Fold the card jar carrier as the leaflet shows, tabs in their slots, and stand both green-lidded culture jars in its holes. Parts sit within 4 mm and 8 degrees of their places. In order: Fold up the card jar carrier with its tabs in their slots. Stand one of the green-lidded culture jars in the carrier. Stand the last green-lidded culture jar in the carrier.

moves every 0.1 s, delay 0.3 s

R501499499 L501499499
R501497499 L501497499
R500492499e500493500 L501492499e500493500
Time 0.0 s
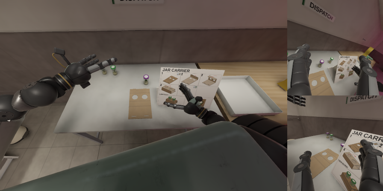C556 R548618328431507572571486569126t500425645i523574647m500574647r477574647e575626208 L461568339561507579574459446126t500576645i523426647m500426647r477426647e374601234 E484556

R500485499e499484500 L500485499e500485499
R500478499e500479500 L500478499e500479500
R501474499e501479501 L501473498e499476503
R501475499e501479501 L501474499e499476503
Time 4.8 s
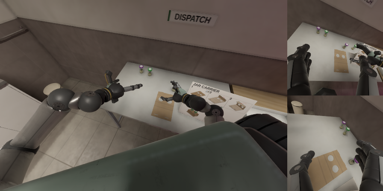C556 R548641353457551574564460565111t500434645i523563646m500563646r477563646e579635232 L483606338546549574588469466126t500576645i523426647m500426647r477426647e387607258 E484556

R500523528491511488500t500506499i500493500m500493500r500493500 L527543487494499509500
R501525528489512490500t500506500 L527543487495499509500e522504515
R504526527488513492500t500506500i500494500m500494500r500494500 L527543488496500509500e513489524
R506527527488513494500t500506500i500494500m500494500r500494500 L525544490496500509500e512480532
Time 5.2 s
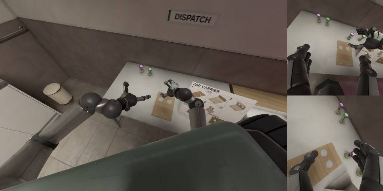C556 R548653368482568571563453561094t500445645i523556646m500556646r477556646e571639244 L496628332536563568593479470126t500576645i523426647m500426647r477426647e400613265 E484556

R506527527487513497500t500506500i500494500m500494500r500494500 L524544491497499508500e519479534
R504527524485513500500t500507500i500494500m500494500r500494500 L522545490498499508500e525486529
R502528521484512503500i500494500m500494500r500494500 L521548490498500509500e530494522
R501528517484510505500t500499500i500495500m500495500r500495500 L520548492499500509500e534495519
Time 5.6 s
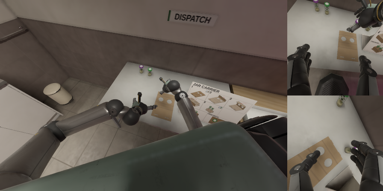C556 R549665381501581558569458558081t500451645i523549646m500549646r477549646e579637262 L507648328527571565595490472126t500576645i523426647m500426647r477426647e408611275 E484556

R502528514484509507500t500499500 L519548495500500509500e540490522
R502529510483507509500t500501500 L516550499501500509500
R501528507484505509500t500501500i500499500m500499500r500499500 L513548503501499509500
R499524504487504508500t500507500i500495500m500495500r500495500 L508541505502499508500
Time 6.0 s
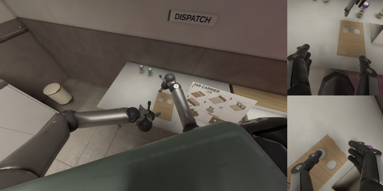C556 R550678389504593536580476554071t500454645i523543646m500543646r477543646e569636279 L517669324516575564596503473126t500576645i523426647m500426647r477426647e421606285 E484556

R499518502490502507500t500501500i500499500m500499500r500499500 L504531505502500506500
R499508499495501504500t500502500i500499500m500499500r500499500 L500516503502500503500
R499501499i500502500m500502500r500502500 L499505500
hold
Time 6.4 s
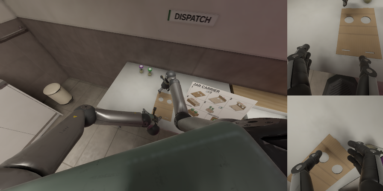C556 R550690392493599515586498552066t500456645i523540646m500540646r477540646e558630292 L521688326505575566595516474126t500576645i523426647m500426647r477426647e438604290 E484556

R500498499
hold
hold
L500499498
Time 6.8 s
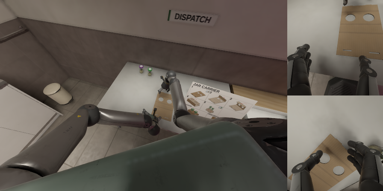C556 R550692392491599512586502551066t500457645i523541646m500541646r477541646e557629295 L521691327504574567595518475126t500576645i523426647m500426647r477426647e442604291 E484556

R499497498
hold
L499499498
hold
R500499499
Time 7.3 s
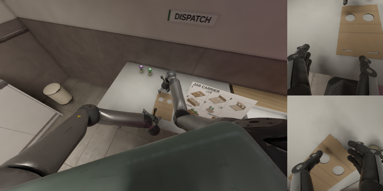C556 R550692392491599512586502551066t500457645i523541646m500541646r477541646e557629295 L521691327504574567595518474126t500576645i523426647m500426647r477426647e442604291 E484556

R498498502500502500500 L501504502
R494497506499507500500 L503511507499501499500
R493497508499510500500 L503516510
R496500507499511499500 L502517508
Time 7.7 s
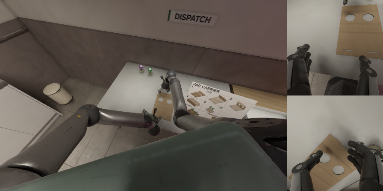C556 R550692392491599512586502551066t500457645i523541646m500541646r477541646e557629295 L521691327504574567595518474126t500576645i523426647m500426647r477426647e442604291 E484556

R500501505499511499500 L500516504
R501501504499511500500 L499514500
R501501504499511500500 L497510498
R501501505499510499500 L495509498
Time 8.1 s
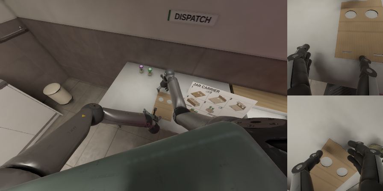C556 R548692396493599511592502538066t500457645i523541646m500541646r477541646e556627298 L522698331505575566595517474126t500576645i523426647m500426647r477426647e446603292 E484556

R501502505498510500500 L492508497
R502503505498510500500 L487507496
R502501505499510500500 L486509496t500497501e495504498
R502501503499509500500 L491513497t500494503e502506496
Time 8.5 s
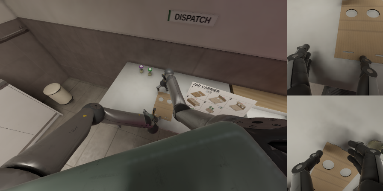C556 R549693399495599510597503523066t500457645i523541646m500541646r477541646e556624303 L522700332508574566596513475126t500577644i523426647m500426647r477426647e448603293 E484556

R501500502500507500500 L494514497t500491504
L495513497t500489505
Lt500486506
Lt500485507
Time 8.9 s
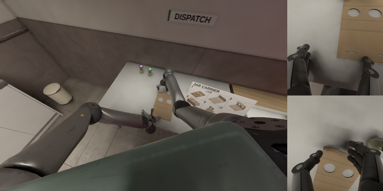C556 R549694401495600508599504509066t500457645i523541646m500541646r477541646e556621306 L520701332509574566596510475126t500583641i523426647m500426647r477426647e445602293 E484556

R500499500 Lt500484507
R504502503499507500500 L495512497t500483507
R513509509497521500500 L495513497t500482507r500502501
R515513509497524499500 Lt500481507
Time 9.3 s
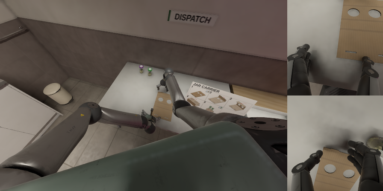C556 R550694401495600508600504508066t500457645i523541646m500541646r477541646e556621307 L520702332511575566596509475126t500582642i523426647m500426647r477425646e444602293 E484556

R508514502498516499500 L494514498t500480507r500503501
R501512496500508500500 Lt500479508r500504502
R498507492 Lr500505502
R497503492501501500500 Lt500478507r500506502
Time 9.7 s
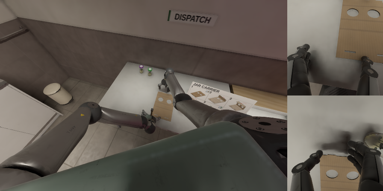C556 R554699404497600505598504483066t500457645i523541646m500541646r477541646e556615314 L520702332511575566596508474126t500580643i523426647m500426647r477423646e444602293 E484556

R497500494 Lt500478507r500507502
R496499493497501497500 Lt500477508r500508503
R496498494494501491500
R496496494492501488500 Lt500476507r500508503
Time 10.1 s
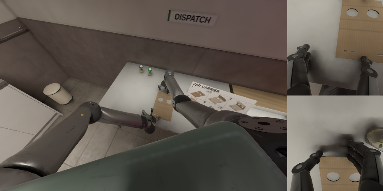C556 R553701403497600507597504478066t500457645i523541646m500541646r477542646e555616313 L520702331512575565596507474126t500579643i523426647m500426647r477423645e444601294 E484556

R497495494492499488500r500498500 Lt500476507r500509503
R498496493493495490500 Lt500475507
R497498491496490495500r500497500 Lr500510504
R497499493499485501500 Lt500475508
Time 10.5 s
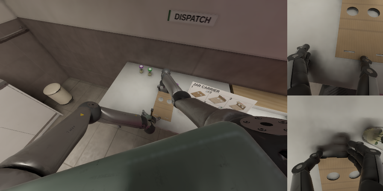C556 R552700402510600500597490479067t500457645i523541646m500541646r477543646e554612316 L520702331512575565596507474126t500578644i523426647m500426647r477423645e444601294 E484556

R499501497500481505500 Lt500474508
R500504498501483510500t500499500r500500501 Lr500510504
R500506495502491514500r500501500
R500506491502502513500 Lt500474507r500510504
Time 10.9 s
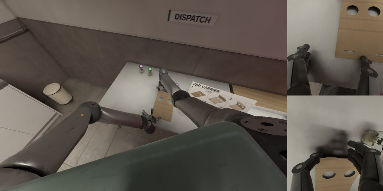C556 R552698402515599501599485497066t500457645i523541646m500541646r477541646e553612317 L521701331512575565596508473126t500578644i523426647m500426647r477425646e444601294 E484556

R500504488501511508500 Lt500473507
R499500489501515508500t500498500 Lr500511503
R499496493504513514500 Lt500473507
R501496494505504515500t500498500 Lt500473507r500511503
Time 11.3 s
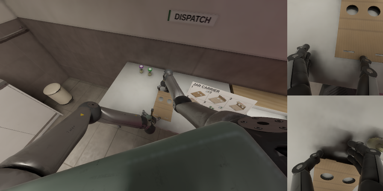C556 R552699402499600505600501503066t500458645i523541646m500541646r477541647e556617311 L521701331512575565596508473126t500577644i523426647m500426647r477425646e444601293 E484556

R499499491503492510500t500499500
R496501491500488505500r500497500
R496502493499493502500
Rt500501500r500499500 Lr500508503
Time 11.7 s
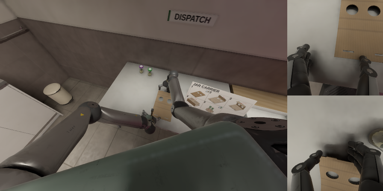C556 R553697400482598512597520490067t500456645i523541646m500541646r477544646e553622306 L521701331512575565596508473126t500576645i523426647m500426647r477427647e444601294 E484556

hold
hold
R496504487498487499500
R494504482498477499500 Lr500507503
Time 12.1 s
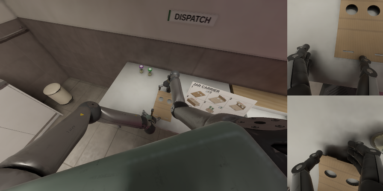C556 R552697400478597512597522496067t500457645i523541646m500541646r477541646e553622306 L521701330513575565596508472126t500576645i523426647m500426647r477427647e444601294 E484556

R493507477497471497500
R493509476496470495500t500499500 Lt500473507
R494510476497472492500t500496500
R496507484500476489500 Lr500505502
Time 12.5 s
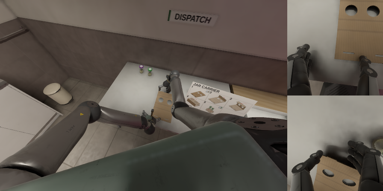C556 R552696399478597510597521509066t500458645i523541646m500541646r477541646e554622305 L521701330514575564595508471126t500576645i523426647m500426647r477427647e444601294 E484556

R497505493502485485500t500498500
R497506497503494483500i500501500m500501500r500501500 Lr500504501
R496504498503502486500t500499500
R496500497502507489500t500498500r500502500 Lr500503501
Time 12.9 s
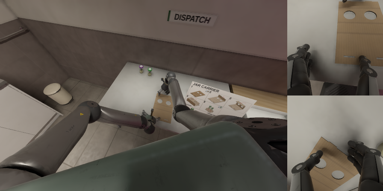C556 R550699392488599502590510543066t500458645i523541646m500541646r477541646e556625303 L520701331513575565595508471126t500575645i523426647m500426647r477428648e444601295 E484556

R496498496502509491500i500502500m500502500 Lt500475507
R495498495502509492500i500501500m500501500
R495499494501508493500t500495500i500503500m500503500r500502500 Lr500502501
R495499494500507495500i500501500m500501500r500501500
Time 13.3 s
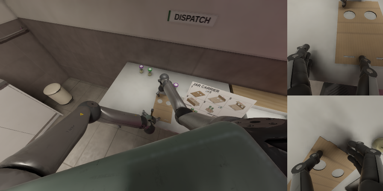C556 R548700390511599506590488542067t500457645i523542646m500542646r477542646e559627300 L521701331513575565595508471126t500575645i523426647m500426647r477428648e444601295 E484556

R495500493500507497500t500492500i500503500m500503500r500503500 Lr500502500
R495500492500508499500t500495500i500501500m500501500r500501500 Lt500476506r500501500
R496501492500508502500t500492500i500504500m500504500r500504500 Lt500477506
R495501493500508505500t500495500i500501500m500501500r500501500
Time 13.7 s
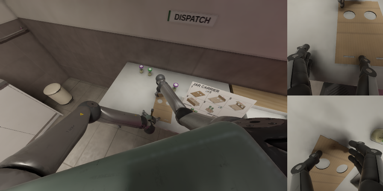C556 R546699388520598505593480531071t500455645i523544646m500544646r477544646e560627300 L521701331514575565595508471126t500575645i523426647m500426647r477428648e444601295 E484556

R497501500500508508500t500492500i500504500m500504500r500504500 Lr500501500
R500502508501509511500t500498500i500501500m500501500r500502500 Lt500478506r500500499
R502503513501510511500t500498500i500505500m500505500r500505500 Lr500499500
R503503514501510510500t500502500i500501500m500502500r500502500
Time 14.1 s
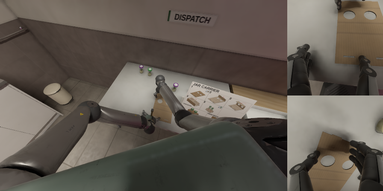C556 R544699384515599503597484520079t500449645i523546646m500546646r477546646e559629297 L521701331514575564595508471126t500575645i523426647m500426647r477428647e444601295 E484556

R502502511501509507500t500499500i500505500m500505500r500504500 Lt500479506
R500502506502507505500t500495500i500507500m500507500r500506500
R499502500501504503500t500494500i500507500r500507500
R498500496 Lt500480506
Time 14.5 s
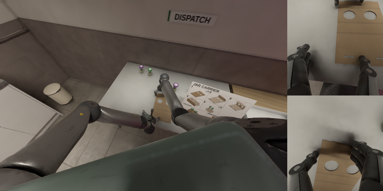C556 R545700389500600503600499505084t500447645i523549646m500550646r477550647e554627299 L521701331514575564595507471126t500575645i523426647m500426647r477426647e444601295 E484556

R498494496500500499500
R498488496 Lt500480506
R498483496 Lt500480506r500499500
R498482495 Lt500480506
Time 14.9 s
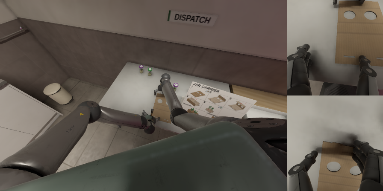C556 R544700389497600504600503500095t500443645i523556647m500556647r477556647e553627299 L521701331514575564595507471126t500575645i523426647m500426647r477427647e444601295 E484556

R497481493 Lr500499499
R497481491 Lt500481506
R495481489
R494482487
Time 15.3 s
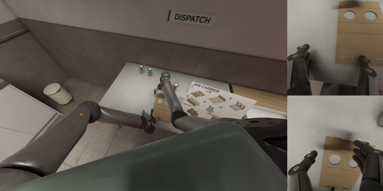C556 R544692387498600504600502500096t500442645i523556646m500556646r477557647e553629296 L521701331514575565595507471126t500575645i523426647m500426647r477426647e444601295 E484556

R493483482 Lt500481506
R493484479
R492487475e502508479
R490491473
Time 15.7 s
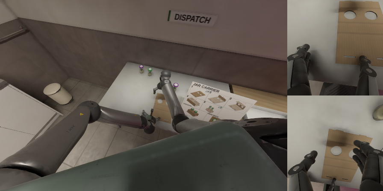C556 R542685382498600504600502500096t500442645i523556646m500556646r477557647e555632291 L520701331514575565596507471126t500576645i523426647m500426647r477426646e444601295 E484556

R489496470
R489500471 Lr500500501
R494501482 Lt500481506
hold
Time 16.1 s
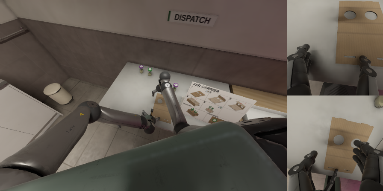C556 R538679372499600505600501500096t500442645i523556646m500556646r477557647e556636282 L520702331513575565596507471126t500576645i523426647m500426647r477426646e444601295 E484556

R500501500 Lr500501500
Lr500501500
hold
hold
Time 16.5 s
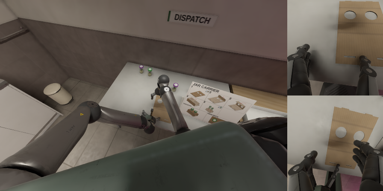C556 R535678364499600504600501499096t500442645i523556646m500556646r477557647e558638276 L520702331513575565596507472126t500576645i523426647m500426647r477425647e444601295 E484556

R502501501 Lr500502501
R502502502
hold
hold
hold
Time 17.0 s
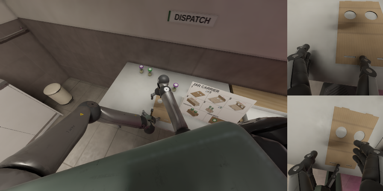C556 R535679363498600504600502500096t500442645i523556646m500556646r477557647e558638275 L520702331513575565596507471126t500576645i523426647m500426647r477425646e444601295 E484556

R504502507500496500500t500502500i500498500m500498500r500498500 L495506501503496511500
R507505514501492500500t500505500 L497498499502494511500
R510506520502490499500t500505500i500495500m500495500r500495500 L498492497t500482506r500501500
R512505522502488499500i500498500m500498500r500499500 L499490494t500487504r500500499
R513504523502487499500t500512501i500494501m500494501r500494501 L502492489t500495501r500499499
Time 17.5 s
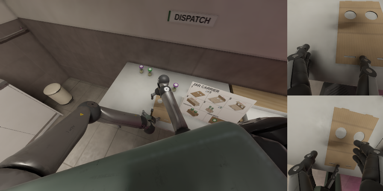C556 R536679365498600504600501502096t500442645i523556646m500556646r477556647e557637276 L520701331512575565596509473126t500576645i523426647m500426647r477426647e444601294 E484556

R512504523502488500500t500500501i500497500m500497500r500497500 L504496485t500510497
R513505525502488501500t500502500i500495500m500495500r500494500 L504502488t500515495r500499500
R512507525502487501500t500502500i500496500m500496500r500495500 L502506495t500514495
R511509524503485501500t500507499i500495500m500495500r500495500 L499510499
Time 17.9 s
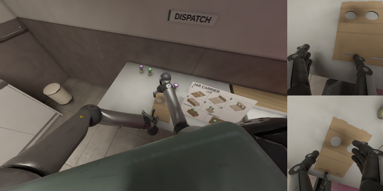C556 R541682373499600506598500519086t500448645i523552647m500552647r477553647e556635280 L520698327504575566596516476116t500560650i523426647m500426647r477427647e444604291 E484556

R511511522504484502500t500502500i500495500m500495500r500495500 L498512500
R508513515504485503500t500502500i500495500m500495500r500495500 L496516499t500503499
R504514508503488503500t500501500i500496500 L496520500
R502510504502493502500t500502500 L497519500t500502499
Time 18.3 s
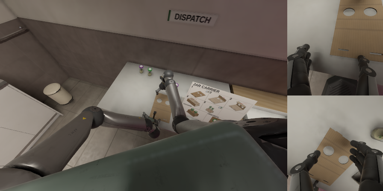C556 R546686385496600508592501538077t500452645i523547647m500547647r477547647e555632289 L521699325503575566596516477126t500573646i523426647m500426647r477426646e446606290 E484556

Rt500503500 L499517499500501507500
Rt500501500m500499500
Rt500507500i500496500m500495500r500495500
Rt500502500i500499500m500499500r500499500 Lt500499501
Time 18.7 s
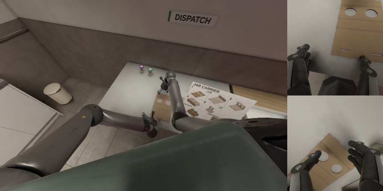C556 R548691390490599511584502554071t500453645i523542647m500543647r477543647e555630294 L521701326508574566597509478126t500577644i523426647m500426647r477426647e446604293 E484556

Rt500505500i500497500m500497500r500497500
R502499500t500499500i500502500m500502500r500502500
R503499500
Ri500502500
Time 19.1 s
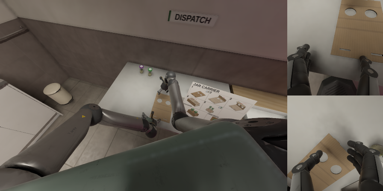C556 R548691390490599512584502554066t500457645i523540647m500540647r477540647e555630293 L521702326509574566597508478126t500577644i523426647m500426647r477425646e446603293 E484556

Lt500499500
hold
Lr500501501
R501501503499505500500 Lt500498501r500502501
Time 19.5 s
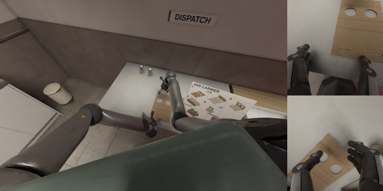C556 R549690390490599512584502554067t500457645i523541647m500541647r477541647e555630293 L521702326509575566597508478126t500576645i523426647m500426647r477425646e446603293 E484556

R500503509498513499500
R500504512498518499500
R501505511498517499500
R503505509498516500500
R504504508498516500500
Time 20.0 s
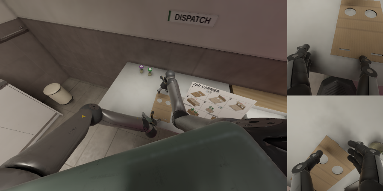C556 R548691393492599511590502543067t500457645i523541647m500542647r477542647e555629296 L521702326509575566597508478126t500576645i523426647m500426647r477425647e446603293 E484556

R504504508498515500500
R504504509498514500500 Lt500498501
R506507509498518500500 Lr500503500
R508511512497526500500
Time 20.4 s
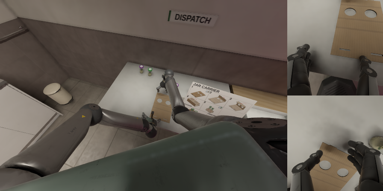C556 R549693396495599509598503520067t500457645i523541647m500542647r477542647e555626301 L521702326509575566597508478126t500576645i523426647m500426647r477425647e446603293 E484556

R508515509497526499500
R505515503498516499500 Lt500497501r500502501
R501513496500507500500
R499507493501503501500
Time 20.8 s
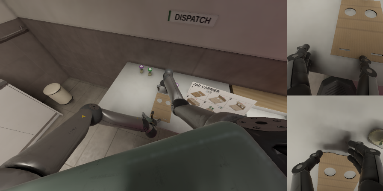C556 R551697401497600506599504488067t500457645i523541647m500542647r477542647e554620309 L521702326509575566597508478126t500576645i523426647m500426647r477426646e446603293 E484556

R499504492 L500515499
R499501494
R498500494498500497500
R498498495494501491500
